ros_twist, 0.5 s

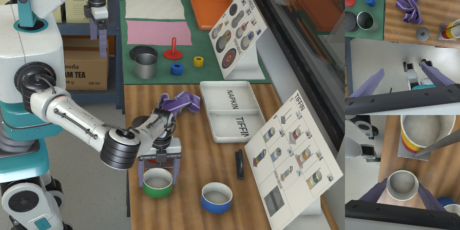R 392 -303 35, 0 0 -100, 98 -19 0, 99. L 320 200 280, 0 0 -100, 0 -100 0, 128. Base. Camera -53 -1406 1222, 32 73 -61, 93 -35 7

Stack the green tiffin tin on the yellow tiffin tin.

right_twist: {linear: {x: 0.001, y: 0.000, z: 0.058}, angular: {x: 0.00, y: 0.00, z: 0.00}}
right_gripper: {position: 0.085}
left_twist: {linear: {x: 0.000, y: 0.000, z: 0.000}, angular: {x: 0.00, y: 0.00, z: 0.00}}
left_gripper: {position: 0.128}
cmd_vel: {linear: {x: 0.000, y: 0.000}, angular: {z: 0.000}}
